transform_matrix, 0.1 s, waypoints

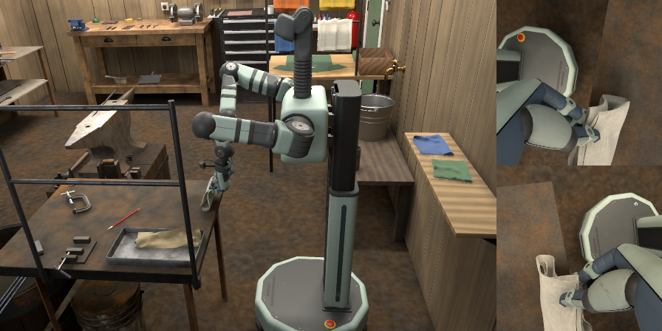R 409 -50 819, 63 36 -68, -59 -34 -73, 0, tips 12 32 106, 18 46 106, 1 43 106, -11 39 103. L 408 45 820, 64 -36 -68, 59 -34 74, 1, tips 12 -30 106, 18 -43 106, 2 -43 106, -11 -40 103. Base. Camera 62 1497 1724, 12 -87 -47, -99 -11 -4
right matrix: 0.494 -0.595 0.634 0.409 -0.870 -0.337 0.360 -0.050 0.000 -0.729 -0.684 0.819; gripper: 0.000; thumb: 0.012 0.032 0.106; index: 0.018 0.046 0.106; middle: 0.001 0.043 0.106; ring: -0.011 0.039 0.103
left matrix: 0.493 0.586 0.643 0.408 0.870 -0.337 -0.359 0.045 0.006 0.737 -0.676 0.820; gripper: 0.001; thumb: 0.012 -0.030 0.106; index: 0.018 -0.043 0.106; middle: 0.002 -0.043 0.106; ring: -0.011 -0.040 0.103
base: 0.000 0.000 0.000

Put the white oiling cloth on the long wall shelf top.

right matrix: 0.518 -0.600 0.609 0.416 -0.855 -0.362 0.371 -0.049 -0.002 -0.713 -0.701 0.867; thumb: 0.017 0.066 0.089; index: 0.016 0.026 0.097; middle: 0.004 0.034 0.100; ring: -0.010 0.038 0.102
left matrix: 0.515 0.591 0.621 0.415 0.857 -0.360 -0.369 0.046 0.006 0.722 -0.692 0.867; gripper: 0.000; thumb: 0.017 -0.065 0.089; index: 0.016 -0.025 0.097; middle: 0.004 -0.034 0.100; ring: -0.011 -0.039 0.102
